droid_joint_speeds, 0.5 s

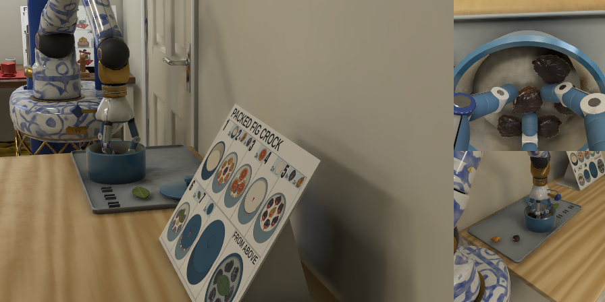R joints -11 41 2 96 -2 43 -135, 544 103 858, 0 0 -100, -85 52 0, 29, tips 0 -23 147, 19 11 146, -20 12 147. Torso joints 528. Base. Camera 2337 -142 1341, -93 27 -25, 28 96 1

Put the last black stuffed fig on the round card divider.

[-0.01, -0.06, -0.02, -0.01, 0.02, 0.08, 0.09, 0.78, 0.000, 0.000, 0.000, 0.000, 0.000, 0.000, 0.000, 0.000, 0.000, 0.000, 0.000, 0.000, 0.000]
